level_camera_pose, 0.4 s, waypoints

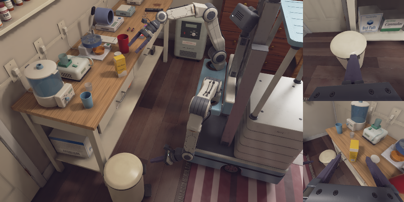R -119 741 1194, -70 57 -43, -53 0 85, 80. L -9 1205 698, -80 59 14, 18 0 98, 0. Camera 1668, -1 71 71, 100 1 0
R470685549430557457447500585080 L498801424420559514518500598000

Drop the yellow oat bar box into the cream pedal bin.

R449703536430557457448500585080
